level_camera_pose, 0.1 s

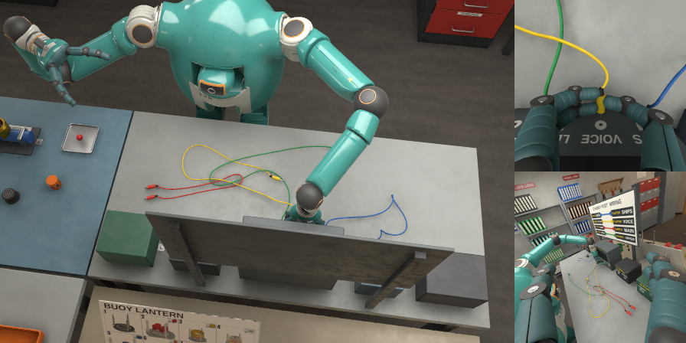R -447 1027 778, 81 14 -56, -58 22 -78, 126, tips 0 -75 146, 12 74 147, -12 74 147. L 132 1426 516, 0 100 1, 98 0 -18, 4, tips 0 12 130, 12 -8 131, -12 -10 131. Base. Camera 1469, -1 90 44, 100 1 0
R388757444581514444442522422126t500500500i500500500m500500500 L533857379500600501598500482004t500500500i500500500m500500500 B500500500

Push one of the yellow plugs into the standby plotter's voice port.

L533857378500600501598500482000t500484489i500512492m500513492
